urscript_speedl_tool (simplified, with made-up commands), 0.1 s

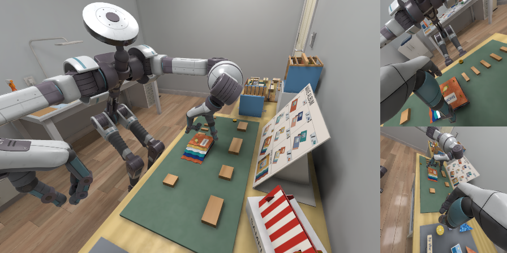R -275 282 219, -1 100 0, 84 1 55, 4, tips 22 46 153, 29 71 155, 6 70 154. L 13 427 619, 0 100 0, 88 0 -47, 82, tips 21 14 152, 22 -124 155, 9 -54 93. Camera 506, -4 53 85, 100 7 0

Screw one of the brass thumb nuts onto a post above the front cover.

right: speedl(in_tool([0.000, 0.000, 0.000, 0.00, 0.00, 0.00]), a=5)
right: rq_move(247)
right: set_thumb([0.000, 0.000, 0.000])
right: set_index([0.000, 0.000, 0.000])
right: set_middle([0.000, 0.000, 0.000])
left: speedl(in_tool([0.079, 0.033, -0.029, 0.00, 0.01, -0.46]), a=5)
left: rq_move(111)
left: set_thumb([0.001, -0.035, 0.003])
left: set_index([0.004, 0.034, 0.002])
left: set_middle([0.000, 0.000, 0.000])
